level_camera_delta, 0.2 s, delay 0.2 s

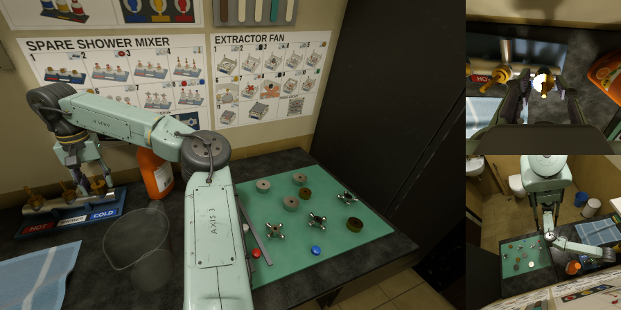R -391 398 434, 0 100 0, 92 0 38, 47. Base. Head -13 34. Camera 488, 0 57 82, 100 0 0

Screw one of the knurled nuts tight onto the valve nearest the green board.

R500500501500428500500 B500500500 E501500
